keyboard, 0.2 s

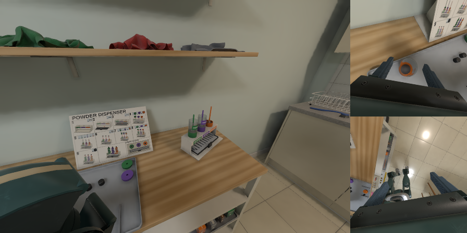R 422 58 75, 0 100 0, 83 0 -56, 110. L -675 431 302, 16 76 63, 97 -1 -24, 78. Base. Head 34 27. Camera 554, 0 45 89, 100 0 0

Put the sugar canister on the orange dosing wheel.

L> d2 f5 w1 e2
